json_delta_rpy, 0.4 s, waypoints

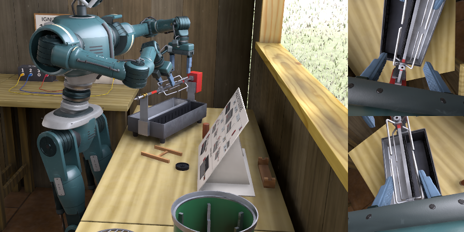R 284 256 226, 9 61 -79, 99 -14 1, 51. L 303 370 264, 0 0 -100, -99 17 0, 76. Base. Camera 1052 -1533 705, -36 88 -31, 92 38 2

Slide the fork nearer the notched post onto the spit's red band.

{"right": {"position": {"x": -4.3, "y": -28.8, "z": 0.0}, "rotation": {"roll": 0.1, "pitch": 0.0, "yaw": 0.0}, "grip": 0.37}, "left": {"position": {"x": 0.2, "y": 0.1, "z": -0.9}, "rotation": {"roll": 0.0, "pitch": 0.4, "yaw": 0.0}}, "base": {"forward": -0.1, "left": 0.0, "turn_left": 0.0}}
